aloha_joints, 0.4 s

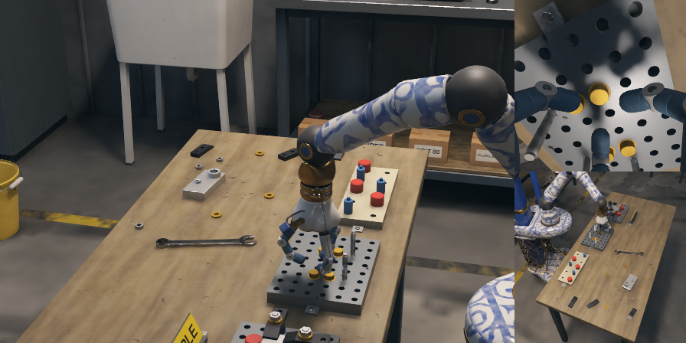R joints -26 35 -52 104 34 57 31, 502 -94 51, 1 1 -100, 34 -94 0, 39, tips 0 -28 133, 24 14 133, -24 14 133. Torso joints 453. Base. Camera 597 1322 944, 1 -90 -44, -100 0 -2
[-0.462, 0.619, -0.903, 1.820, 0.592, 0.988, 0.533, 0.28, 0.000, -0.028, 0.133, 0.024, 0.014, 0.133, -0.024, 0.014, 0.133, 0.453, 0.000, 0.000, 0.000]

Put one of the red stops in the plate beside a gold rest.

[-0.391, 0.525, -1.001, 1.813, 0.509, 1.083, 0.442, 0.29, 0.000, -0.029, 0.133, 0.024, 0.014, 0.133, -0.024, 0.014, 0.133, 0.453, 0.000, 0.000, 0.000]
